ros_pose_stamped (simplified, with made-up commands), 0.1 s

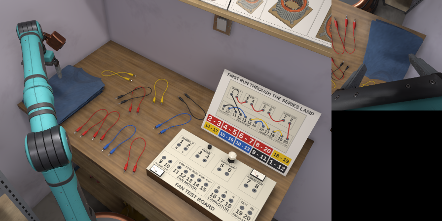R 637 268 220, 0 0 -100, 0 100 0, 110. Camera -350 -359 1153, 66 6 -75, 9 -100 -1
pose: {position: {x: 0.6375, y: 0.2685, z: 0.2196}, orientation: {x: 0.000, y: 1.000, z: -0.001, w: 0.000}}
gripper: {position: 0.1100}

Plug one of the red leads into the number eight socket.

pose: {position: {x: 0.6377, y: 0.2684, z: 0.2192}, orientation: {x: 0.000, y: 1.000, z: -0.001, w: 0.000}}
gripper: {position: 0.0990}
